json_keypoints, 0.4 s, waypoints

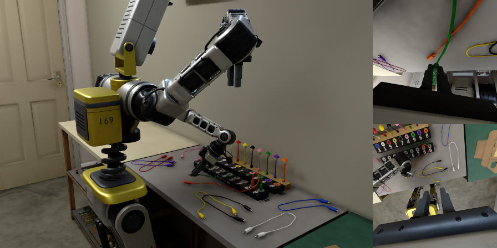R 343 -213 471, 0 0 -100, 0 -100 0, 25. L 338 16 60, -50 39 -77, -60 -80 -1, 11. Base. Camera -415 -1078 643, 53 81 -27, 84 -55 -1
{"right": {"points": [342.8, -212.6, 591.1, 342.7, -190.1, 471.1, 342.8, -235.0, 471.1]}, "left": {"points": [397.9, -30.9, 153.0, 328.4, 3.2, 60.0, 346.7, 27.8, 60.5]}, "base": [0.0, 0.0, 0.000]}

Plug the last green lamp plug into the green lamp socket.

{"right": {"points": [342.9, -212.7, 591.2, 343.0, -190.3, 471.1, 343.0, -235.2, 471.2]}, "left": {"points": [423.6, -35.4, 257.2, 380.1, -17.4, 146.4, 391.1, -0.7, 146.6]}}
